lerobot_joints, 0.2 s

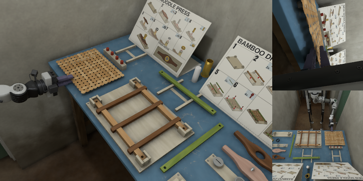R joints -106 76 111 119 31 -17 -12, 740 268 25, 99 -1 -13, 13 1 99, 13. Torso joints 571. Base. Camera 482 -501 739, 46 53 -71, 79 -61 7
{"j1.pos": -106.3, "j2.pos": 76.4, "j3.pos": 110.7, "j4.pos": 119.0, "j5.pos": 31.1, "j6.pos": -17.0, "j7.pos": -12.0, "grip.pos": 12, "t1.pos": 571.5, "forward.pos": 0.0, "left.pos": 0.0, "turn_left.pos": 0.0}

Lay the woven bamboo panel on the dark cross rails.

{"j1.pos": -107.5, "j2.pos": 73.2, "j3.pos": 109.9, "j4.pos": 118.6, "j5.pos": 33.8, "j6.pos": -15.8, "j7.pos": -11.3, "grip.pos": 0, "t1.pos": 571.5, "forward.pos": 0.1, "left.pos": 0.0, "turn_left.pos": 0.0}
